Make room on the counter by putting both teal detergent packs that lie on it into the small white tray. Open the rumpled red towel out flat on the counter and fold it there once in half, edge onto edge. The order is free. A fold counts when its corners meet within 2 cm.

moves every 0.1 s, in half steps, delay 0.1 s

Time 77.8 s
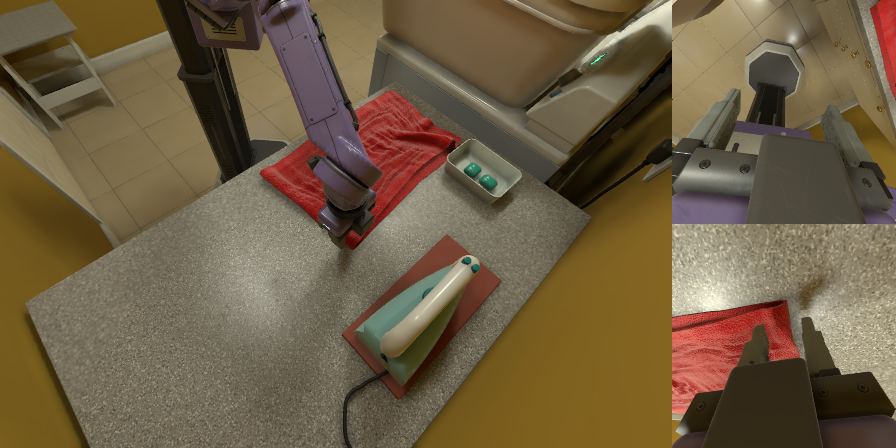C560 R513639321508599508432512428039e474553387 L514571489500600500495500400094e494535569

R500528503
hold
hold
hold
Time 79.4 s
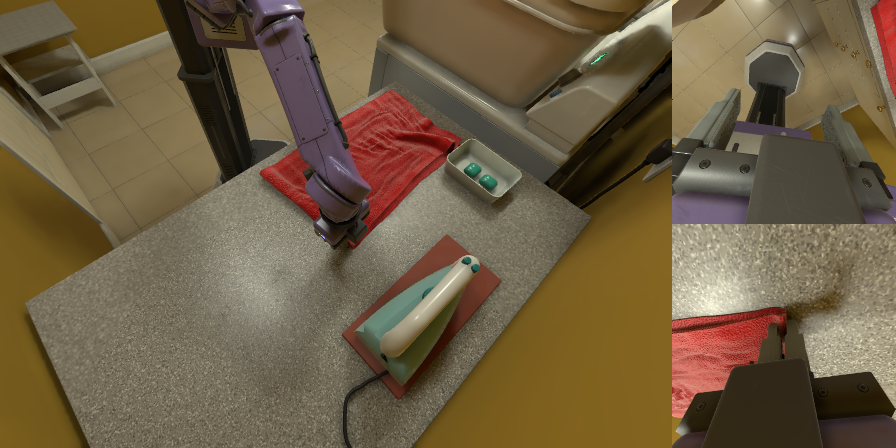C560 R512644322512599511432516429008e473555384 L514571490500600500495500400094e494535569

hold
hold
R500510497499500502500
R492504494493502507497
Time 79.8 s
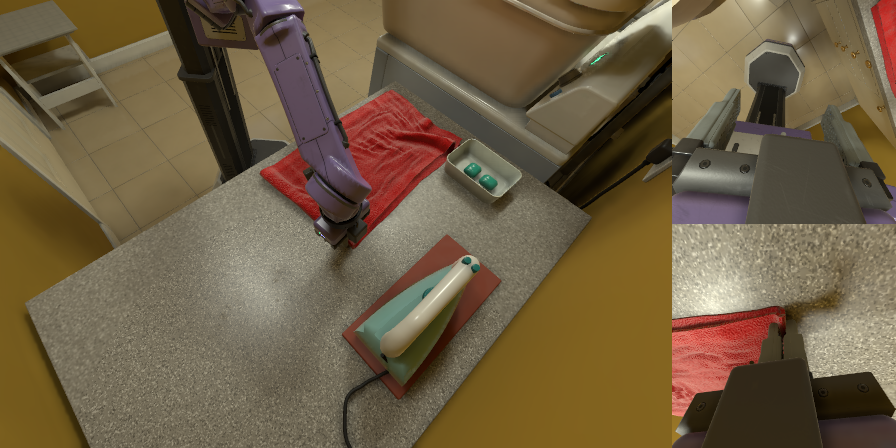C560 R512644322512599512432517429006e473555384 L514571490500600500495500400094e494535569

R477492488480506520500
R462488480477510525500
R455496477483514520500
R461502482
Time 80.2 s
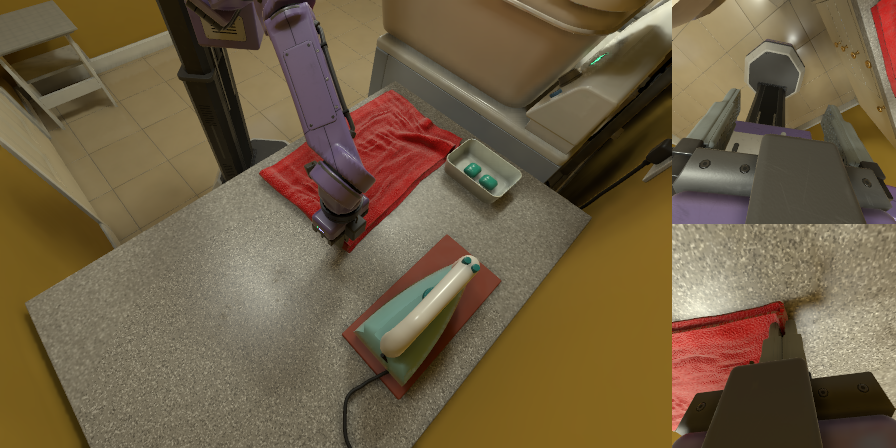C560 R509642320502600502428503430005e476553388 L514572490500600500495500400094e494535569

R475502490498508503500
hold
R497500500
hold
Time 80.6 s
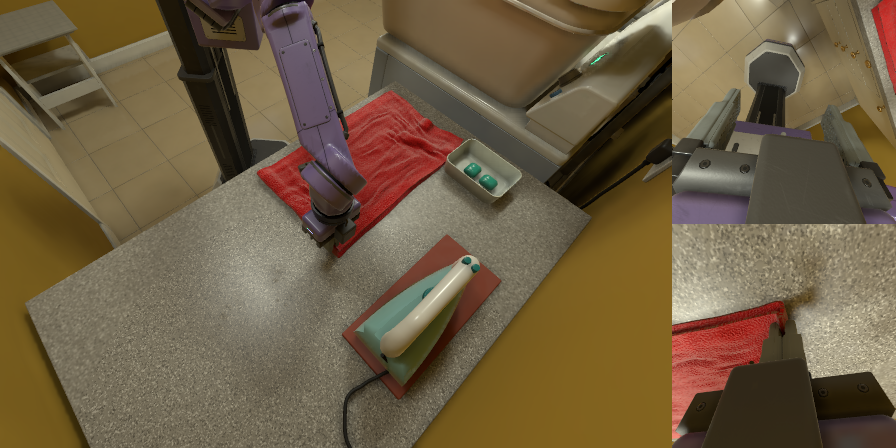C560 R505643318500600500425500433005e476552389 L514571489500600500495500400094e494535569

hold
R498500499500500500529
hold
hold
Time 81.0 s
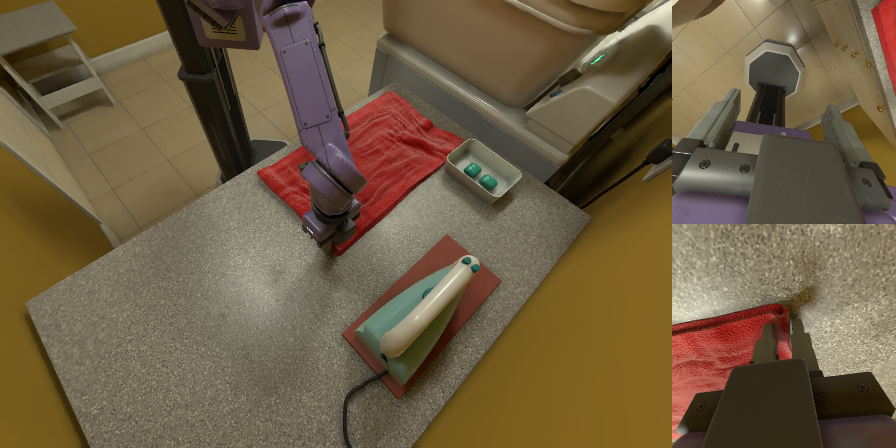C560 R504643318500600500425500433033e476552389 L514571490500600500495500400094e494535569

hold
R502484501
R502454501
R506426516
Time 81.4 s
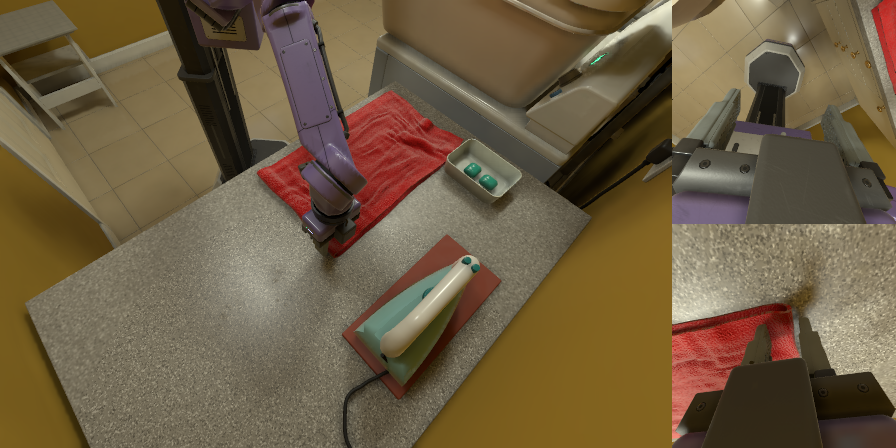C560 R505642318500600500425500433034e476552389 L514571489500600500495500400094e494535569

R516412543500496500500
R530416575500494500500
R542430599500492500500
R549444614500492500500e511440591
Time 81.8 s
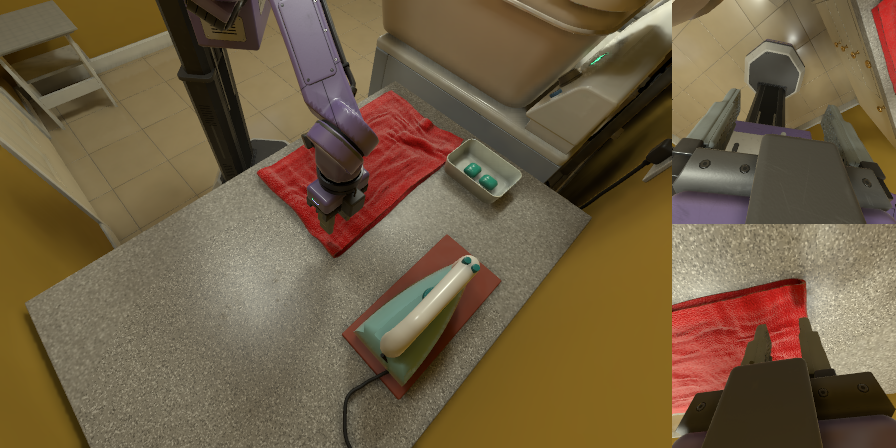C560 R508628326501600500427500432034e475543395 L514571489500600500495500400094e494535569

R550452619502492501500e511446594
R550452619502492501500
R550452619502492501500
R548452621502492501500
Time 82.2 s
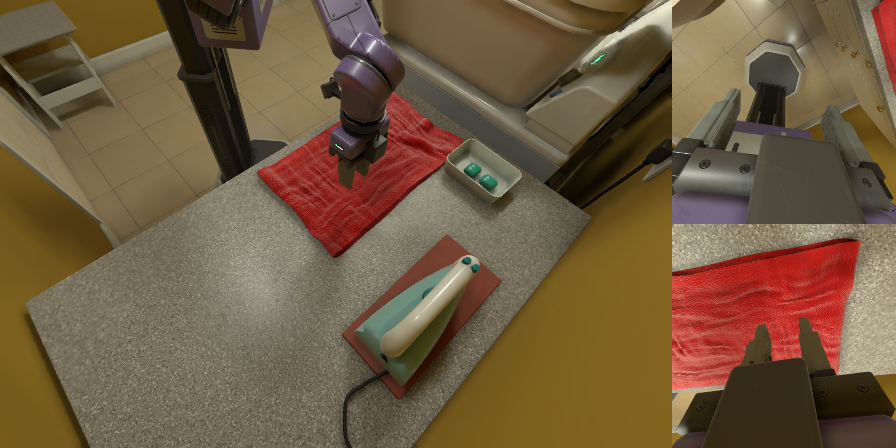C560 R516619346500600499430500428034e476533411 L514571490500600500495500400094e494535569

R550452622502492501500
R550452622502492501500
R551452621502492501500
R550454619501492498500
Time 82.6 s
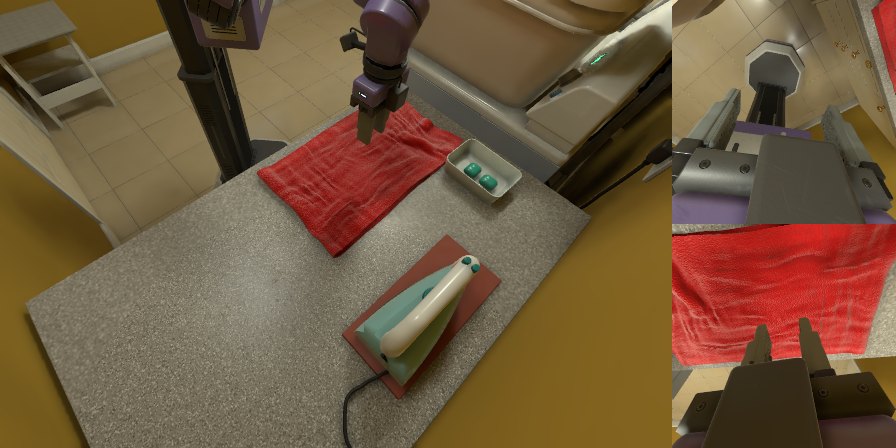C560 R523611364500600499433499426034e475527426 L514571490500600500495500400094e494535569

R550454619501492498500e488488575
R550454619503492500500e490494572
R550452619502492501500
R547456610502492501500
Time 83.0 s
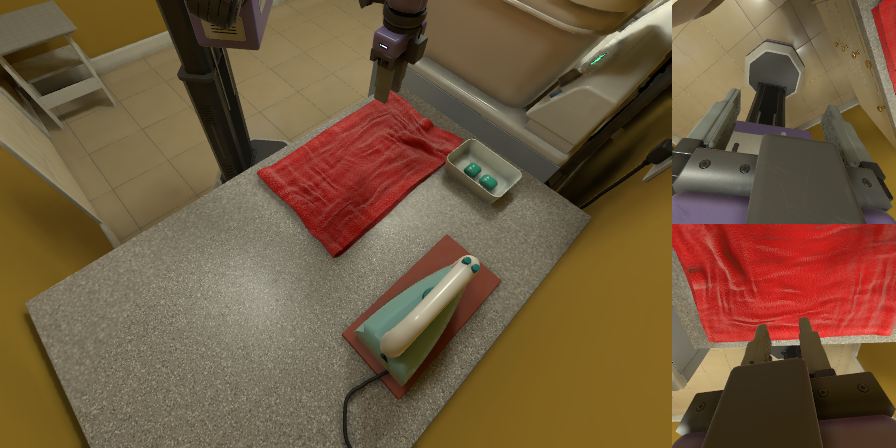C560 R533602387500600499437500422034e473525440 L514571490500600500495500400094e494535569

R540462595502492501500
R528474567
R515488538
hold
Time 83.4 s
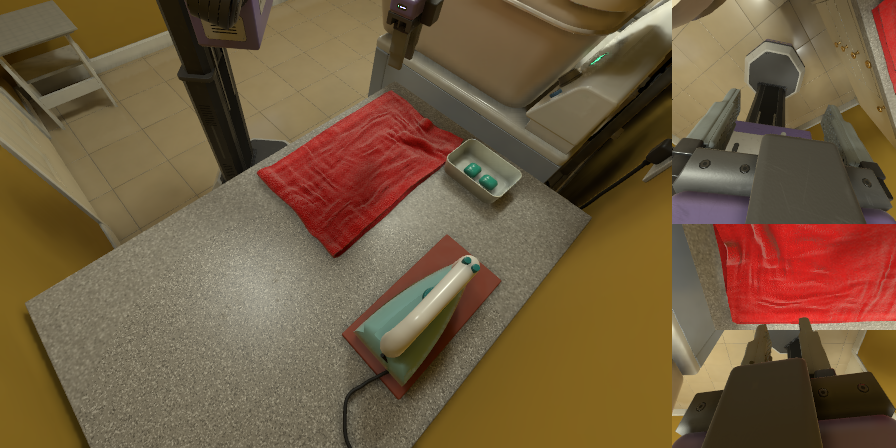C560 R539596402500600499440499420034e471525448 L514571490500600500495500400094e494535569

hold
R500500500
hold
R514504498500510497500
